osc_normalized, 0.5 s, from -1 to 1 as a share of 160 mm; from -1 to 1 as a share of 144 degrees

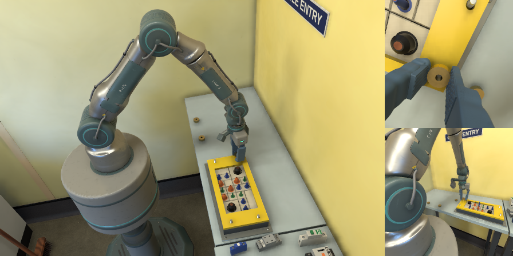R 493 -182 62, 0 0 -100, 20 98 0, 27. Base. Camera 40 -889 973, 27 69 -67, 89 -45 -11

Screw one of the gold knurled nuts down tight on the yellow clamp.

[0.054, -0.065, -0.001, 0.001, 0.001, -0.422, 1.00, 0.000, 0.000, 0.000]
